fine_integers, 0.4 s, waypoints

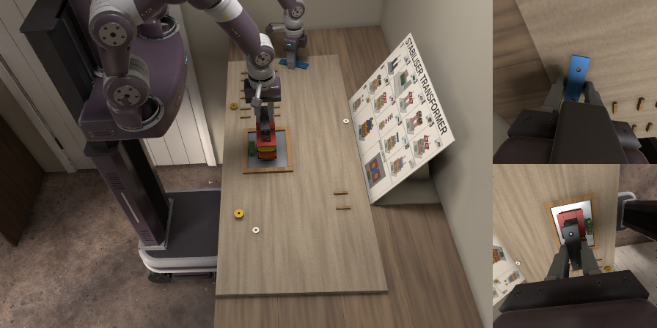R 385 -122 170, 0 0 -100, -100 -1 0, 25. L 495 295 28, -1 -1 -100, -39 -92 1, 42. Base. Camera 411 -958 1007, -7 62 -78, 100 1 -9
38480,-12231,16965,22301,-22100,6,2539,49472,29469,2820,30714,-6255,-67,4249,0,0,0

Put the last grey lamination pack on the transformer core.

38462,-12194,14839,22313,-22115,24,25,49513,29467,2824,30717,-6258,-59,4249,-5,-5,-2
